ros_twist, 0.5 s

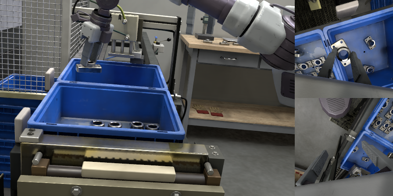R 445 29 1146, 0 0 -100, 0 100 0, 104. L 659 322 1010, 28 6 -96, 30 -95 3, 39. Camera -247 997 1238, 65 -70 -28, -71 -70 10

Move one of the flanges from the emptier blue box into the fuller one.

right_twist: {linear: {x: 0.000, y: 0.001, z: 0.000}, angular: {x: 0.00, y: 0.00, z: 0.00}}
right_gripper: {position: 0.104}
left_twist: {linear: {x: -0.151, y: 0.153, z: -0.047}, angular: {x: 0.02, y: 0.00, z: -0.29}}
left_gripper: {position: 0.000}
